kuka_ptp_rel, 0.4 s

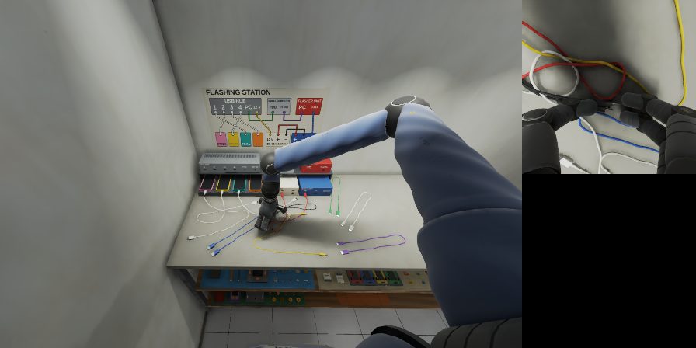R joints 94 32 -119 114 -63 -6 30, 637 -128 12, -3 2 -100, -75 66 4, 34, tips 0 -29 158, 15 28 160, -15 28 160. Torso joints 759. Base. Camera 141 -19 765, 75 -11 -65, -15 -99 0

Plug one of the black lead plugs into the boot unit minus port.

PTP_REL {A1 -0.56, A2 -1.30, A3 0.58, A4 2.15, A5 -0.54, A6 -1.30, A7 3.31}
GRIP(35.3)
